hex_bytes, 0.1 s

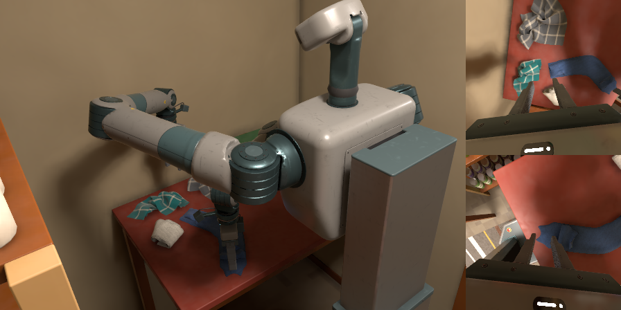R -69 928 941, 0 100 0, -5 0 100, 40. L -271 768 1279, 0 100 0, 83 0 -56, 49. Base. Camera 980, -4 50 86, 100 7 0

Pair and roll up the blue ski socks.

7FF7F4857800800800AF38008008008008008009D2800800800
